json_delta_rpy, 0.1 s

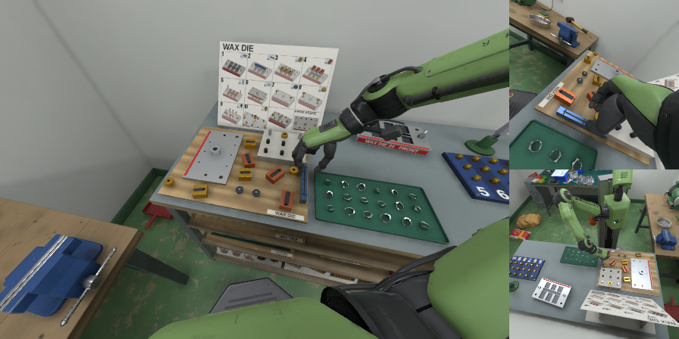R 404 -210 86, -13 5 -99, 35 94 0, 26, tips 15 26 124, 23 67 126, 6 68 125, -10 40 66. Base. Camera 126 -12 442, 63 -10 -77, -15 -99 0

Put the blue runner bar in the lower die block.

{"arm": {"position": {"x": -0.5, "y": -0.1, "z": -7.1}, "rotation": {"roll": -0.1, "pitch": -0.7, "yaw": -0.3}, "grip": 0.26}}
